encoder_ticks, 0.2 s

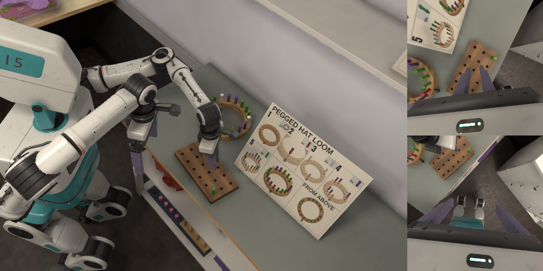R joints 149 10 -112 77 -32 98 -120, 372 -25 316, 0 0 -100, 0 -100 0, 128. L joints 107 23 -97 76 98 -88 45, 572 119 113, 17 -1 -99, -12 -99 -1, 27. Torso joints 211. Base. Camera 590 -592 1178, -6 61 -79, 98 19 8
3748,2156,776,2925,1683,3160,679,128,3270,2314,947,2910,3166,1052,2563,27,211,0,0,2048

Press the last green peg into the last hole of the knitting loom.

3748,2157,776,2926,1683,3159,679,128,3251,2229,949,2836,3163,1070,2547,27,212,0,0,2048
